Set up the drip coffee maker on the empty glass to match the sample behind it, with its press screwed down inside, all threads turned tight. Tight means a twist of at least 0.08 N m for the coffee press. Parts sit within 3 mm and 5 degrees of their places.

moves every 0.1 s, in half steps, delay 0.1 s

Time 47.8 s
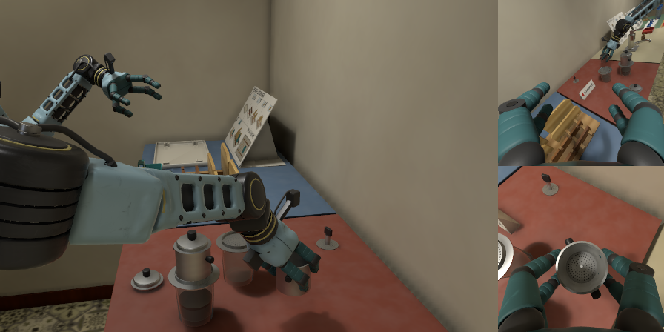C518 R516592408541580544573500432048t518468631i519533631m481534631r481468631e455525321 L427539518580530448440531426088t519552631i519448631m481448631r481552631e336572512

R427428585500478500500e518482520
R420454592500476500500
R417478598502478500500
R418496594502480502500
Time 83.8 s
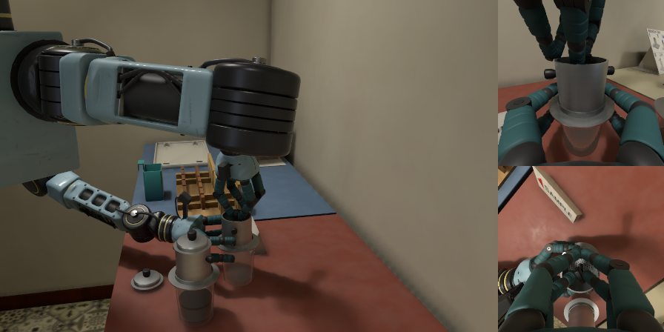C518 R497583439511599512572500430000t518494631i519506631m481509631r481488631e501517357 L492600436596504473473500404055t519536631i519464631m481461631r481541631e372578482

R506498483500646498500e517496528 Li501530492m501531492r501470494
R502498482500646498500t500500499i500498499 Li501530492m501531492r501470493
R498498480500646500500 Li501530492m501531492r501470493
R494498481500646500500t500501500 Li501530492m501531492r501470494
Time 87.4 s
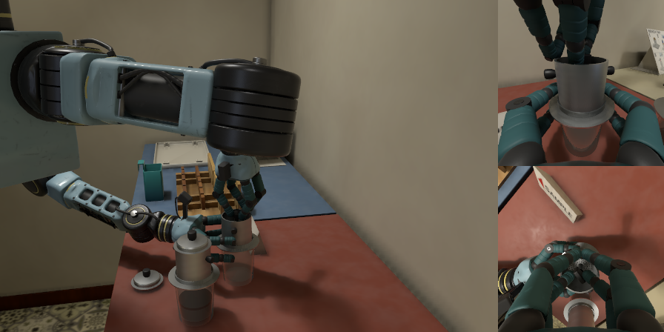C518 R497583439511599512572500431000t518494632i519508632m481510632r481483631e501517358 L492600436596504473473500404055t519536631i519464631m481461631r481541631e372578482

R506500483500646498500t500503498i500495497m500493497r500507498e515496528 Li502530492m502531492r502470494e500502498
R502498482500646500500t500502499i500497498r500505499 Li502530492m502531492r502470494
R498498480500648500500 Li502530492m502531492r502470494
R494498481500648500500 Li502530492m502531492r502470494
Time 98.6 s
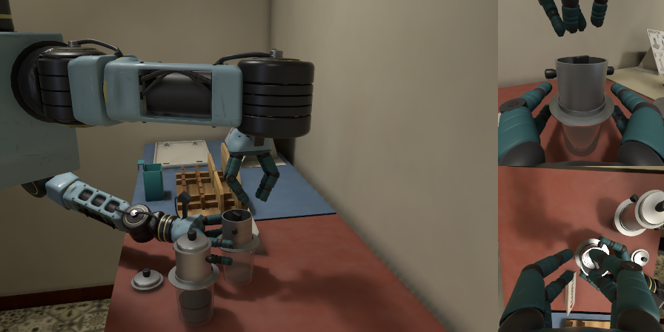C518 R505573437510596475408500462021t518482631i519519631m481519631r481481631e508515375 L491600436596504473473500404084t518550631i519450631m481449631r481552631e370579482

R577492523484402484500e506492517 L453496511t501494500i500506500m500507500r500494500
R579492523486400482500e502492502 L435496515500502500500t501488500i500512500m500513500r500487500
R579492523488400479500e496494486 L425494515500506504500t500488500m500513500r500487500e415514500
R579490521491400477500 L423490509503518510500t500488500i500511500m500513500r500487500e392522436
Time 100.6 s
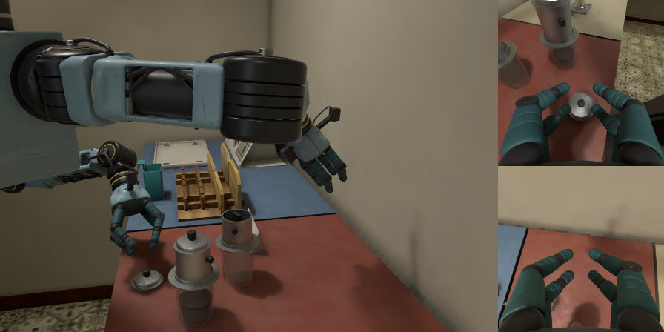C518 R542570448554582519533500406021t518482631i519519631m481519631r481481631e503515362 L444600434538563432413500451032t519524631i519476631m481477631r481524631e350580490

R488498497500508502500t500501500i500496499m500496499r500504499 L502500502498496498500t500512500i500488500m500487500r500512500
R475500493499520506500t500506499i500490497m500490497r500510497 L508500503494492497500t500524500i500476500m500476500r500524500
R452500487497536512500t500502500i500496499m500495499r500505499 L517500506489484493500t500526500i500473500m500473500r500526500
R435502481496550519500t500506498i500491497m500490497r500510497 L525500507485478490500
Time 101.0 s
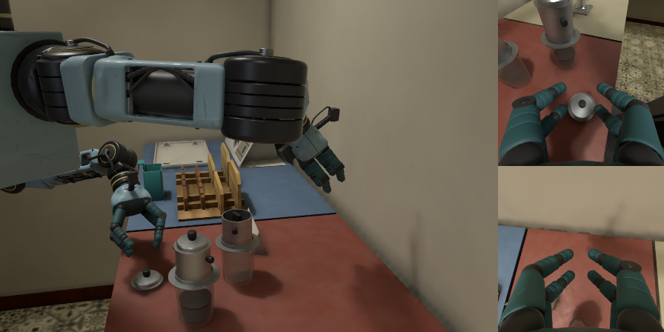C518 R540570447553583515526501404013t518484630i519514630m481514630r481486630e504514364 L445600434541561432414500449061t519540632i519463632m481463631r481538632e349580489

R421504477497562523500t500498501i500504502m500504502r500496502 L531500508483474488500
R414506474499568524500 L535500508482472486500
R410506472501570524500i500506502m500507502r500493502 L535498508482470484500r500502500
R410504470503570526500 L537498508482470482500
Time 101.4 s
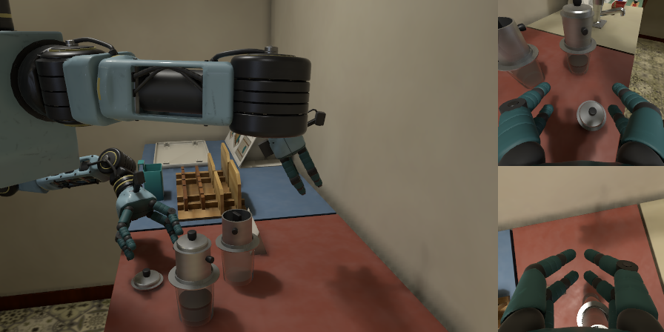C518 R528571443546589499495501400013t518485631i519514630m481513630r481487630e505514368 L451600435553552433421500438087t519552631i519449631m481449631r481551631e347581486

R408504468505570526500 L535498508484470482500
R408504468509570525500e500496500 L535500508484470482500e487508457
R408506468511570523500 L535500508486470482500
R410508470512568521500 L537500506486470480500
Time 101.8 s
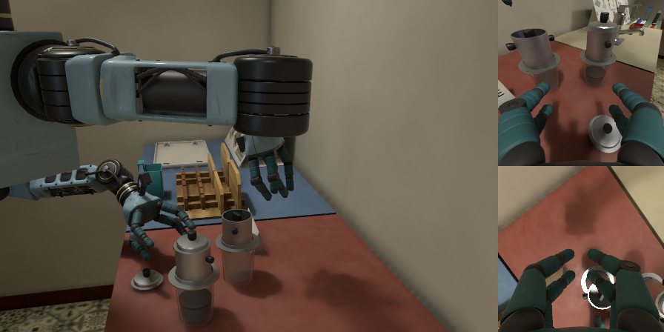C518 R512572438529595487455501411017t518483631i519517631m481517631r481483631e506514369 L458599437569539439433500425088t519552631i519448631m481448631r481552631e344582480

R422512473512558517500 L537500506488470479500
R439518479510544513500 L537500506488468479500
R462524488505528509500 L537500506488468479500
R479528494 L537498506489470477500i500501500m500501500r500499500e513502492
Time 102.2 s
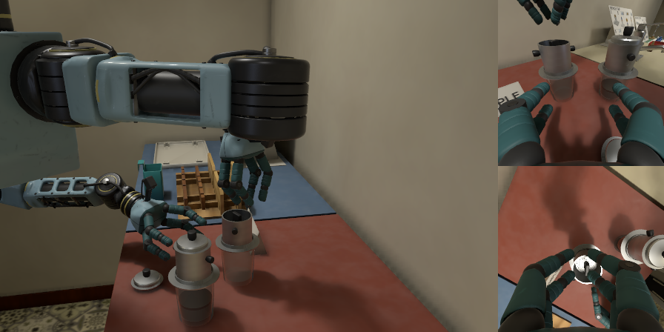C518 R499574433514598487426502433017t518483631i519517631m481517631r481483631e505515365 L465599438583525450448500415088t519552631i519448631m481448631r481552631e344583474

R492524499 L537498506489470477500t500496501i500507501m500508501r500493501e527500527
R496518500 L539500506492470479500t500500499i500501500m500501500r500499500e546496563
L543502503494474483500t500495501i500507501m500508501r500492501e562492567
L548502498496482484500t500500499i500498499m500498499r500502499e570492546
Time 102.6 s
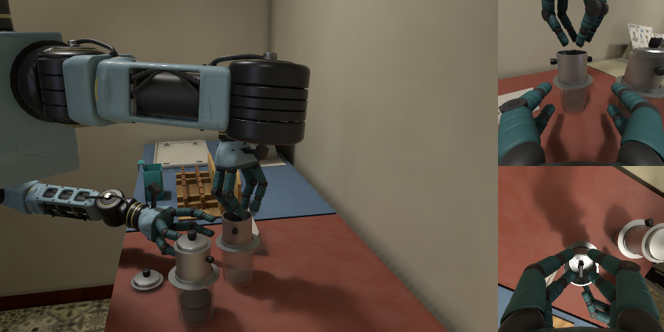C518 R496579432511598486422500437017t518483631i519517631m481517631r481483631e505516365 L474599440594509466466500406083t519550631i519451632m481452631r481549632e351582480

L555504492e572492516
L559502485500496496500e572492496
L556500481t500501500
L551502484t500494500i500505500m500506500r500495500
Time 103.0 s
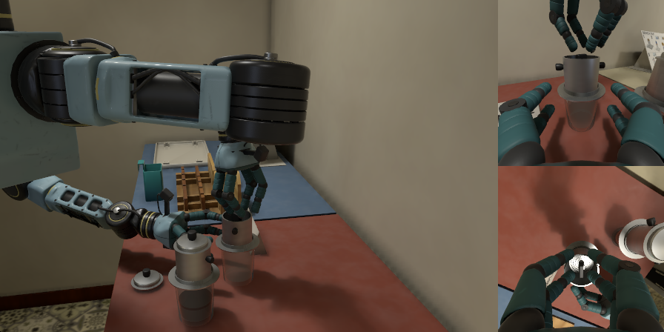C518 R496579432511598487422500437017t518483631i519517631m481517631r481483631e505516365 L485599438596503472472500404084t519550631i519450631m481450631r481550631e364581482

L537500488
L523500493i500506500r500494500
L512500497t500495500i500505500m500506500r500495500
Lt500494500i500505500m500506500r500495500
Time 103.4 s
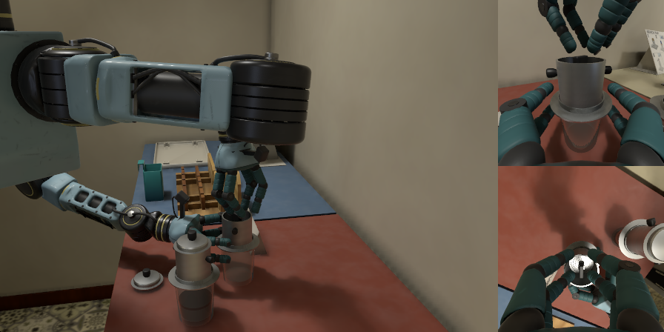C518 R496579432511598487422500437017t518483631i519517631m481517631r481483631e505516365 L491599436596503472472500404073t519544631i519455631m481456631r481545631e370579481

Li500505500m500506500r500495500
Lt500495500i500505500m500506500r500495500
Lt500495500i500505500m500500501r500499500
Lt500495500i500505500
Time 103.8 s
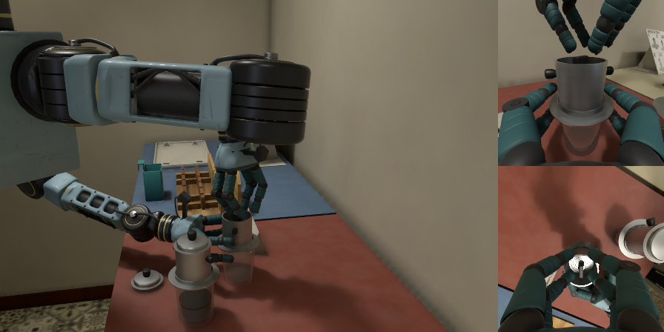C518 R496579432511598487422500437017t518483631i519517631m481517631r481483631e505516365 L492600436596504472472500404062t519538631i519460631m481459631r481542631e370579480

Lt500500501i500505500
Lt500496500i500507500m500509500r500492500
Lt500488498i500519497m500521497r500480498
Lt500479495i500529493m500532493r500469494
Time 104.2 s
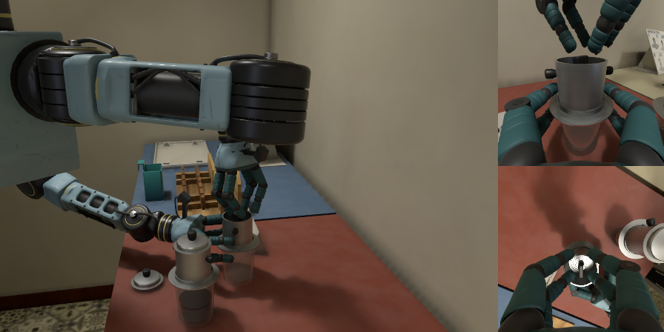C518 R496579432511598487422500437017t518483631i519517631m481517631r481483631e505516365 L492600436596504472472500404058t519536631i519463631m481460631r481541631e370579480

Lt500479495i500531492m500533492r500467493
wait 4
R498508500t500503499i500497499m500496499r500504499
R498516500t500506498i500492497m500491497r500509497
R496520500t500502499i500497499m500497499r500503499
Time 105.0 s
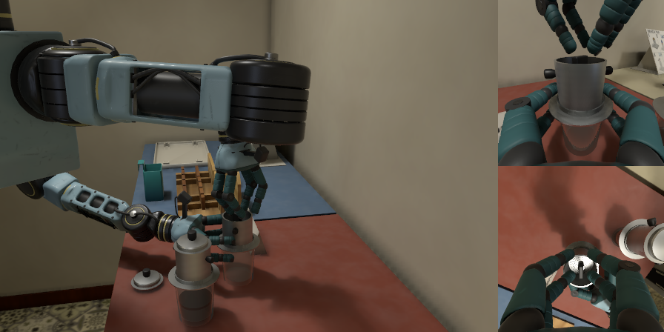C518 R496580432511598486422500437013t518486630i519515630m481514630r481486630e505516365 L492600436596504472472500404056t519535631i519463631m481461631r481540631e370579480

R496518500t500499501i500501501m500501501r500499501
R496514500
R498510500t500503501i500498501m500498501r500502501
Rt500505500m500496500r500504500
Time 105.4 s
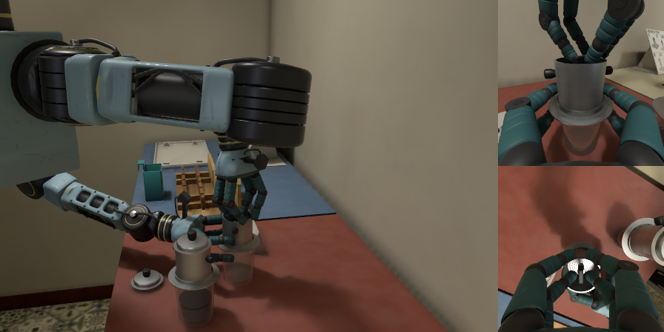C518 R496583432511598486422500437013t518485631i519515631m481514631r481486631e505517366 L492600436596504472472500404056t519535631i519463631m481461631r481540631e370579480

R498502500t500506500i500496500m500495500r500505500
Rt500505500i500496500m500495500r500505500
Rt500505500i500496500m500500501r500499500
Rt500505500i500496500m500501500r500499500
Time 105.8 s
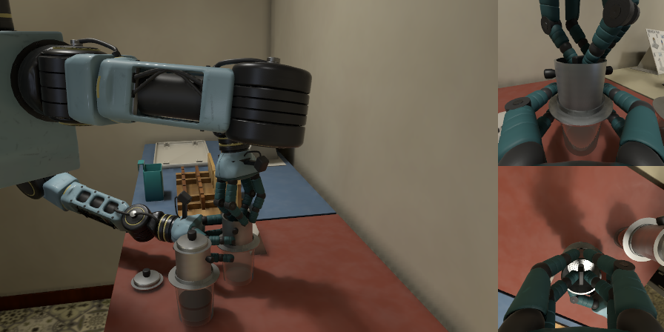C518 R496584432511598486422500437002t518492631i519510631m481511632r481489632e505517366 L492600436596504472472500404056t519535631i519463631m481461631r481540631e370579480

R496498498500502500500i500496500
R496498498500516500500i500495500m500500499
R494498497500532500500t500504498i500495498m500492497r500507498
R492500497500546500500
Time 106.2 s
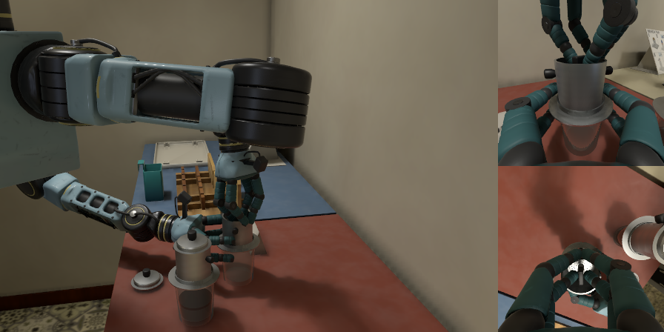C518 R496584432510599486417500444000t518494632i519508632m481511631r481489631e505517366 L492600436596504472472500404056t519535631i519463631m481461631r481540631e370579480

R490500497500554500500i500495497m500492498
R490498497500558500500
R490498497500558500500i500495498
R490500497500554500500
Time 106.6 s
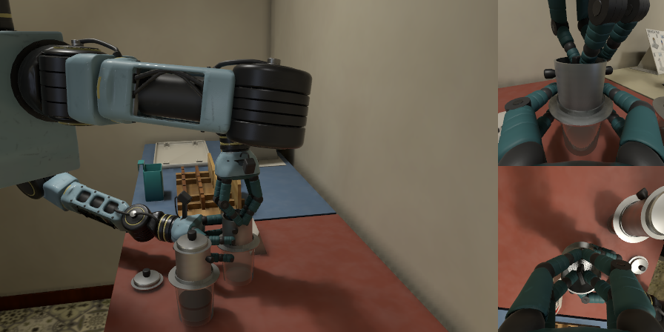C518 R495584431505599484404500471000t518495631i519508631m481510632r481489632e505517366 L492600436596504472472500404056t519535631i519463631m481461631r481540631e370579480

R490500499500548500500t500513493i500481490m500478489r500521489
R492500499500540500500t500522486i500468478m500465477r500535477
R492500499500534500500t500527482i500462470m500459468r500541469
Rt500526482
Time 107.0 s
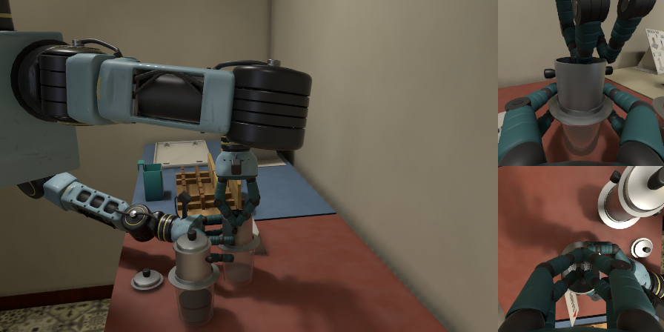C518 R494584431500599483400500499000t518497630i519506630m481510632r481490631e505518366 L492600436596504472472500404056t519535630i519463631m481461631r481540631e370579481

R496498500500510500500
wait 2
Rt500524483i500463471m500460469r500539470
Rt500516489i500472481m500469479r500530480
Rt500499498i500493495m500490494r500510494
Rt500486501i500510500m500507499r500494499
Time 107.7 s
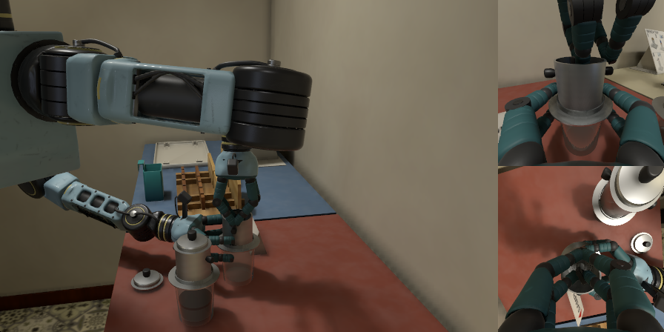C518 R493584431499599483400500505000t518497629i519506630m481510631r481490631e505518366 L492600436596504472472500404055t519535630i519463631m481461631r481540631e370579481

Rt500486502i500512501m500509500r500491500
Ri500512502m500510500r500491501
Rm500507500r500493501
Rt500498500m500502500r500498500
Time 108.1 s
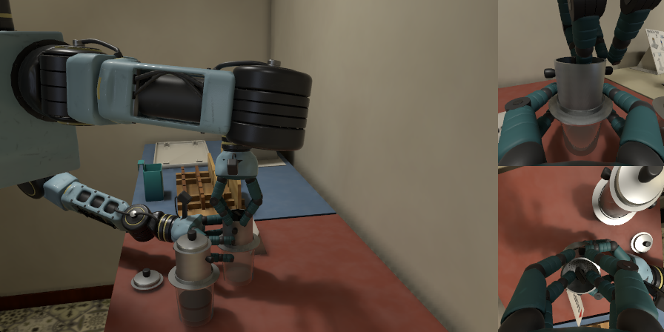C518 R493584431499599483400500505017t518483631i519516631m481517631r481482631e505518366 L492600436596504472472500404055t519535630i519463631m481461631r481540631e370579480

Rm500502500
Rm500502501
R496494500 Lt500486498i500524495m500525495r500476496
R496484502 Lt500495499i500508499m500509499r500492499
R498472504m500502501 Lt500501500i500499500m500499500r500501500
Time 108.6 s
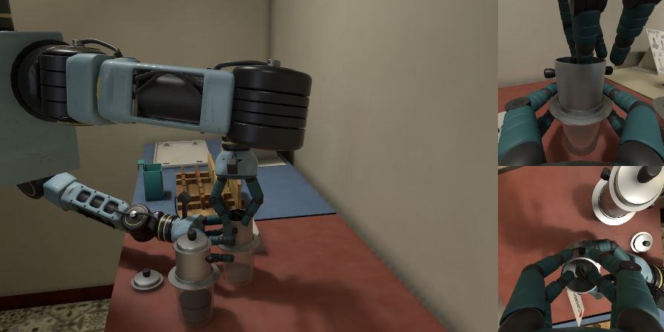C518 R493583431499599483400500505020t518481631i519518631m481519631r481481631e505518366 L492600436596504472472500404056t519535630i519463631m481460631r481541631e370579480

R505456509498490498500 Lt500503500i500497500m500497500r500503500
R518448514494478499500m500499500e511482525 Lt500505500i500495500m500495500r500505500
R537454520488454499500m500499500 Lt500515500i500487500m500487500r500513500
R557468524484432498500 L496498500i500489500r500510500
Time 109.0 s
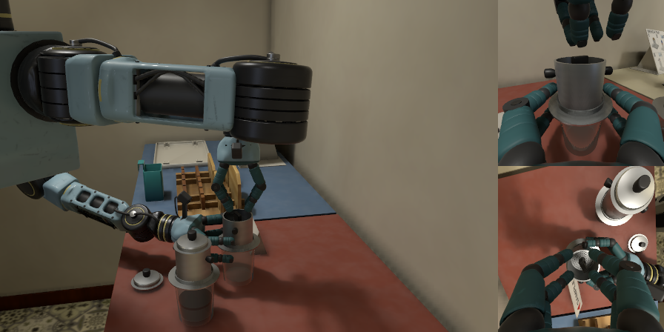C518 R495576433501598481400500497020t518481631i519518631m481519631r481481631e505516368 L492600436596504472472500404064t519539630i519459631m481457631r481544631e370579480

R569482526481414494500 L494498501t500509501i500492500m500495500r500504500
R575488526481406490500 L488500503i500498500
R577490525482402486500 L475498507
R577490525484402484500 L459498511t500494500i500506500m500505500r500494500
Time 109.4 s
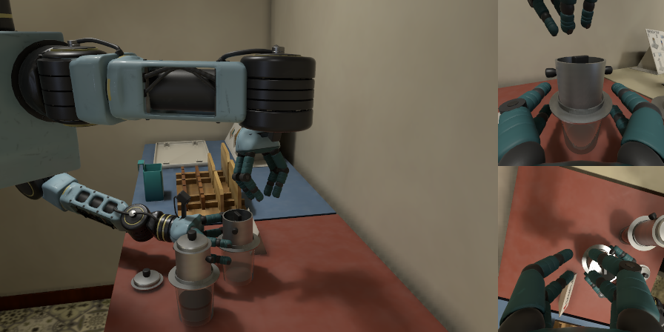C518 R510572438518595474419500442021t518481631i519518631m481519631r481481631e508514377 L490600437596504472472500404085t519551631i519450631m481449631r481551631e368580480

R577492523486400482500e500490502 L441494515t500489500i500512500m500511500r500487500e470508505
R577492523488400479500 L425496517500502502500t500489500i500512500m500511500e425510511
R579492521491400477500 L419494513503512508500t500489500i500512500m500511500r500488500e408512490
R579492521495402476500 L418494507506524515500t500489500i500512500m500511500r500488500e406512469
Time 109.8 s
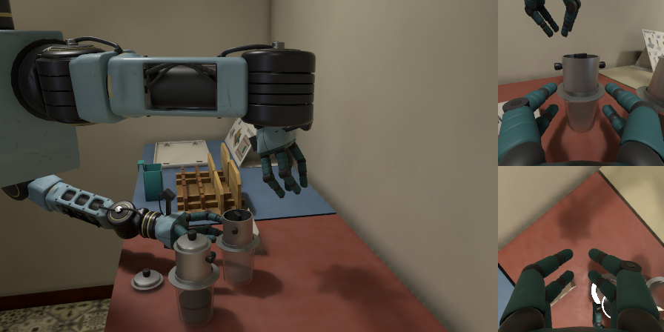C518 R525571443541590485466500406021t518481631i519518631m481518631r481481631e508513375 L479599439595506470470500405061t519539631i519461631m481460631r481539631e355582481

R579490519499404476500 L422492501511536525500t500488500i500512500m500512500r500488500e424504468
R574492518501408476500 L425496495516544532500t500488500i500511500m500512500r500488500e451498496
R560492513502424480500 L429498492520548536500t500495500i500505500m500507500r500495500e477494527
R544494511502446486500 L429500492524550535500t500496500i500505500m500506500r500495500e498490551
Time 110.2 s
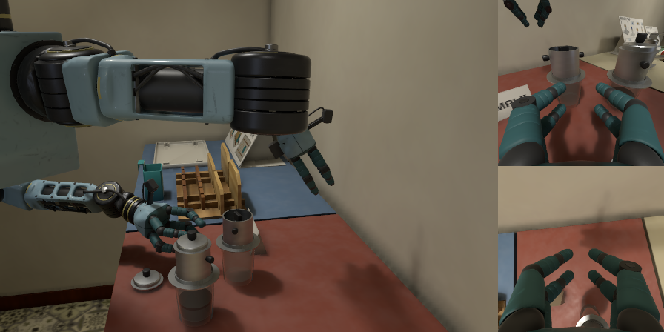C518 R537570446552585508515500401021t518481631i519518631m481518631r481481631e506514368 L467599438585522453451500413038t519527631i519473631m481471631r481527631e345582477

R523496507503470492500 L428500490526552533500t500497499i500504499m500504499r500497499e511488563
R508498503504486496500 L428500488528552531500t500493498i500510498m500509498r500491498e523486564
L428500486529552529500t500499500i500501500m500502500r500499500e531486559
L432500486531550527500
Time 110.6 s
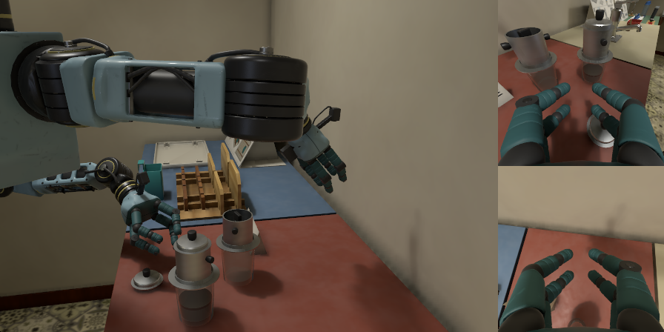C518 R542570448554582519533500406021t518481631i519518631m481518631r481481631e503514362 L452600436558548434425501434025t519521630i519480630m481478630r481521630e346580488

L444500488527540521500t500503501
L459500491520530514500
L475500495511518509500
hold
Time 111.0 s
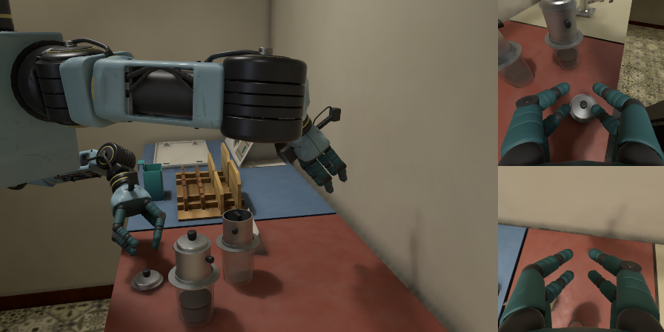C518 R542570448554582519533500406021t518481631i519518631m481518631r481481631e503514362 L444600434539562432413501450031t519524631i519477631m481476631r481524631e350578494

hold
hold
hold
L500508496t500498499i500503499m500504499r500497499
L503518490t500494499i500509498m500509498r500492498
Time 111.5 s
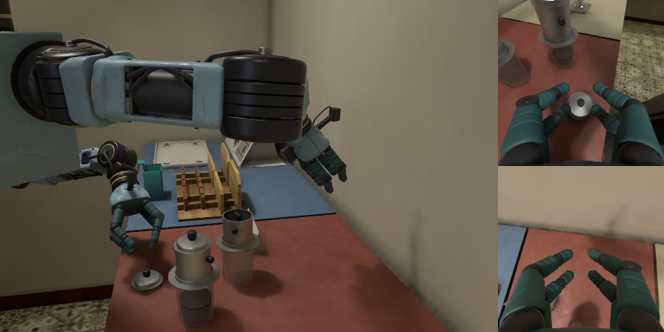C518 R542570448554582519533500406021t518481631i519518631m481518631r481481631e503514362 L444600434538563432413500451031t519524631i519476631m481476631r481524631e351578494

L506534483t500498499i500503499m500503499r500497499
L507546477t500495499i500507498m500507498r500493498
L508546479t500497501i500502501m500503501r500498501
L506538481m500502501
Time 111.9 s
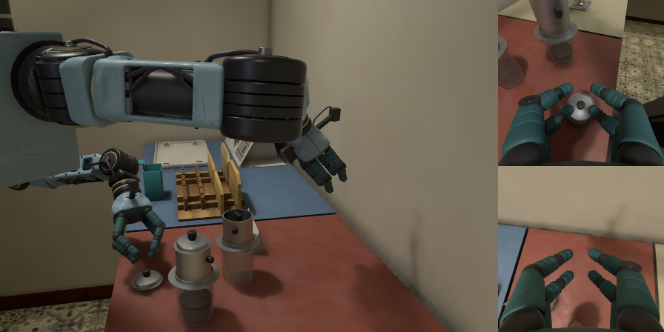C518 R542570448554582519533500406021t518481631i519518631m481518631r481481631e503514362 L445605431538563432413500452022t519520630i519482630m481482630r481519630e352579492

L503524488t500497501i500502502m500502502r500499502
L499514494t500495500i500503501m500503501r500498501
L498506498t500495500i500504500m500504500r500496500
Lt500495500i500505500m500506500r500495500
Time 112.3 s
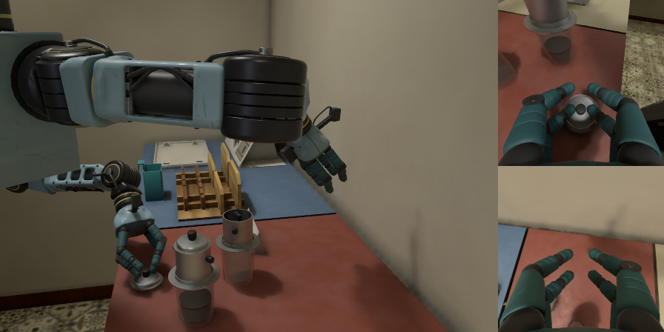C518 R542570448554582519533500406021t518481631i519518631m481518631r481481631e503514362 L446611429538563432413500452015t519516631i519485631m481485631r481517631e353580490

Lt500495500i500505500m500501500r500500501
Lt500495500i500505500r500501500
L498500498t500495500i500505500
Lt500495500i500505500r500500499
